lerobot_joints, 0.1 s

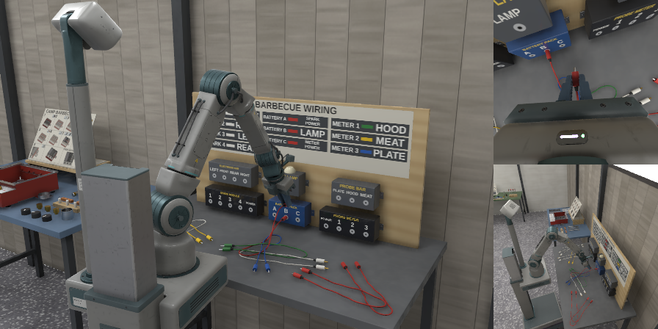R joints 26 26 11 117 -34 11 36, 583 -164 153, 44 -16 -88, -36 -93 -1, 13. Torso joints 550. Camera -1039 -737 773, 88 40 -27, 41 -91 -2
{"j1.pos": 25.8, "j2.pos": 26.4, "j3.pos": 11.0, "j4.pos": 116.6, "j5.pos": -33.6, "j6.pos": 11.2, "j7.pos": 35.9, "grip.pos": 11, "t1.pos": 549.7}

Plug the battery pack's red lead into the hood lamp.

{"j1.pos": 28.5, "j2.pos": 27.6, "j3.pos": 20.2, "j4.pos": 112.5, "j5.pos": -32.2, "j6.pos": 15.3, "j7.pos": 28.5, "grip.pos": 0, "t1.pos": 549.7}
